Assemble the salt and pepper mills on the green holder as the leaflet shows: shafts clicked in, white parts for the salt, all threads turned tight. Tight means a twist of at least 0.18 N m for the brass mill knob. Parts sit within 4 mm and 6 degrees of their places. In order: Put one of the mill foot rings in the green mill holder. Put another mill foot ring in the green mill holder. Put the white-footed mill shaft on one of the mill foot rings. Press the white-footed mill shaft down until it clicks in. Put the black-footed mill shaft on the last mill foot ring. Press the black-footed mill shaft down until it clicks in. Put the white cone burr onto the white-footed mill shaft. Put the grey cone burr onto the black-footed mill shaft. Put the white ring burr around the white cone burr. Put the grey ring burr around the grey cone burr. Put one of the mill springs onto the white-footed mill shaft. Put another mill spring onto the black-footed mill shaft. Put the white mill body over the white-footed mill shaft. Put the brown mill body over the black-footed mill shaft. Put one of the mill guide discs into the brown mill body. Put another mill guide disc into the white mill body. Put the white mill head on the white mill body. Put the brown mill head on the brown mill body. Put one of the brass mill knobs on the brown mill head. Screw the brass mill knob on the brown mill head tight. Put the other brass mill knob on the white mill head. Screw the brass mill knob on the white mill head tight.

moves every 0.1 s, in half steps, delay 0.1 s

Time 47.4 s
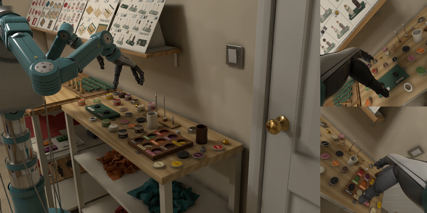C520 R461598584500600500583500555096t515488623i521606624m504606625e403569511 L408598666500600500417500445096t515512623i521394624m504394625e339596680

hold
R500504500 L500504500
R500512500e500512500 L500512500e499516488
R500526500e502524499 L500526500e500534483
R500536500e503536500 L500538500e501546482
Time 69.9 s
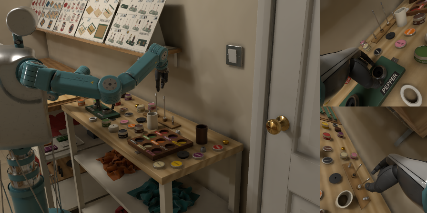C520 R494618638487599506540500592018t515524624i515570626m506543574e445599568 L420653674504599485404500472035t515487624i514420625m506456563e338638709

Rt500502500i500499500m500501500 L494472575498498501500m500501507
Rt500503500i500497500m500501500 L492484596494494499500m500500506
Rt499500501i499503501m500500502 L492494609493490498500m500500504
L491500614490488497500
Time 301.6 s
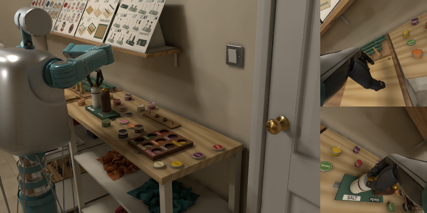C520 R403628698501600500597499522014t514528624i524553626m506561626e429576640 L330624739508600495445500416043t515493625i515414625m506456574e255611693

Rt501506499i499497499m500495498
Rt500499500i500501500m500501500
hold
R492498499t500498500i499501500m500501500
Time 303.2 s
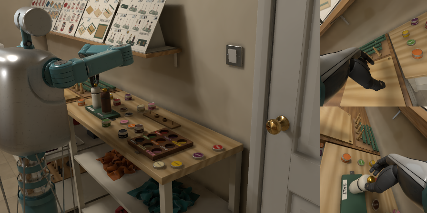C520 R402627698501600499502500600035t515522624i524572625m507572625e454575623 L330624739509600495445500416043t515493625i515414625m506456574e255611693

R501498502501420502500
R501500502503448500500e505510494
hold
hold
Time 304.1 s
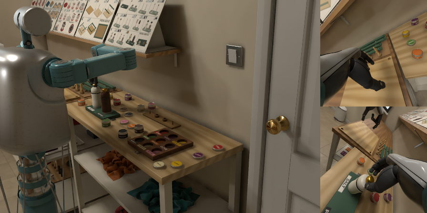C520 R402627698500600500451500587033t515522624i524570625m507571625e457578619 L330624739508600495445500416043t515493625i515414625m506456574e255611693

Ri500495500m500495500
Ri500495500m500496500
Ri500495500m500495500
Ri500495500m500495500
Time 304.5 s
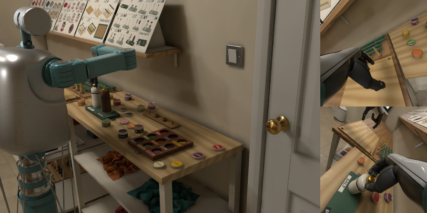C520 R402627698501600500451500587028t515521624i524563625m507565625e457578619 L330624739508600495445500416043t515493625i515414625m506456574e255611693

Ri500495500m500495500
Ri500495500m500495500
Ri500494500m500495500
Ri500494500m499500500
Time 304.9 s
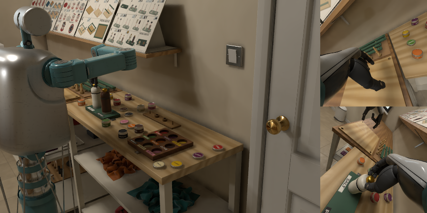C520 R402627698500600500451500587022t515521624i524557626m507559625e457578619 L330623739508600495445500416043t515493625i515414625m506456574e255611693

Rt500506499i499498499m500498499
Rt501516497i498495497m499494497
Rt501519496i497493496m500492496
R500500500500512500500
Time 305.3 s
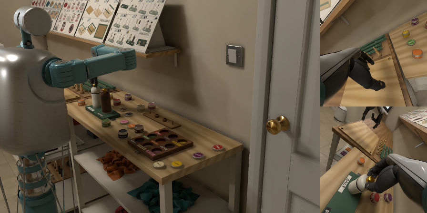C520 R402628698500600500451500587019t515523624i524556626m506558625e457578619 L330624739508600495445500416043t515493625i515414625m506456574e255611693

R501500502500534500500t501517496i498491497m500491496
R501500502500550500500
R500500500500556500500
R500500500500556500500
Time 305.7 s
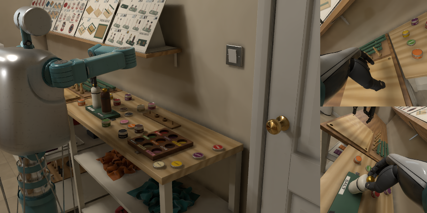C520 R402628698500600500470500596017t515524624i524555625m507558625e457577620 L330623739508600495445500416043t515493625i515414625m506456574e255611693

R500500500500556500500t503519496i498491497m499490496e482484519
R499500498500556500500t503521494i498490496m498489495
R499500498500556500500t504523493i498489495m498488494
R499500498500556500500t504524493m499487494
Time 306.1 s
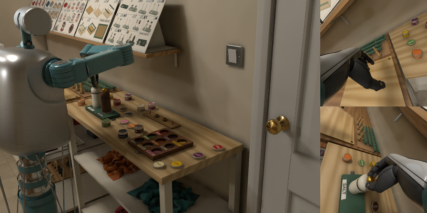C520 R402628698500600500511500599017t514524624i524555626m507558625e453574623 L330624739508600495445500416043t515493625i515414625m506456574e255611693

R497500500500558500500
R496500498500558500500e461492532
R494500499498556501500
R494500499498556501500
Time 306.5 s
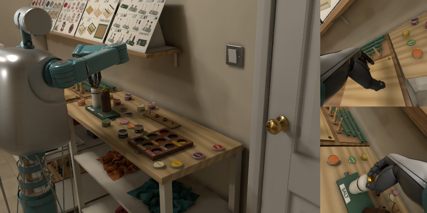C520 R403628698500600500550500586016t513525624i524554625m508559626e446573629 L330624739508600495445500416043t515493625i515414625m506456574e255611693

R493500498498556501500
R493500498500556500500e455502529
R492500499500556500500t506523493m498485493
R492498499498556501500
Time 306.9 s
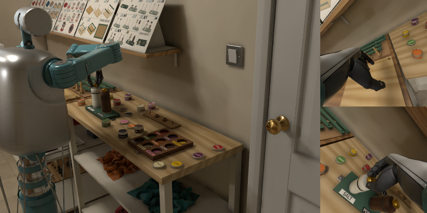C520 R403628698500600500581500559016t513525624i525554625m508559626e438573635 L330624739508600495445500416043t515493625i515414625m506456574e255611693

R492500499500556503500
R490500500500542503500
R490500500498522501500
hold
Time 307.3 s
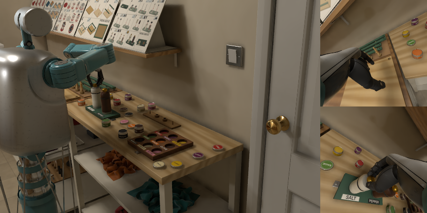C520 R403628698500600500597500525016t513526624i525555625m508560626e430575640 L330623739508600495445500416043t515493625i515414625m506456574e255611693

R488500501t507522494m497483492
hold
Rt505517496i497491497m498487494
R490498500t500505499i499497499m501495498
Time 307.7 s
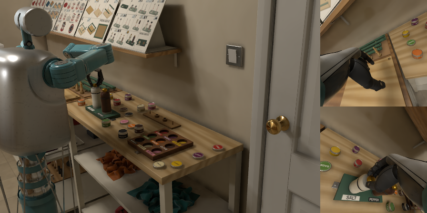C520 R403628698501600500598499522016t515527624i525555625m505559626e428575640 L330623739508600495445500416043t515493625i515414625m506456574e255611693

R491498502t497498500i500500499m502500500
R491498502500498503500t497497500i500500499m502501500
Rt498497499i500501499m502501499
Rt499497500i500501500m501501499
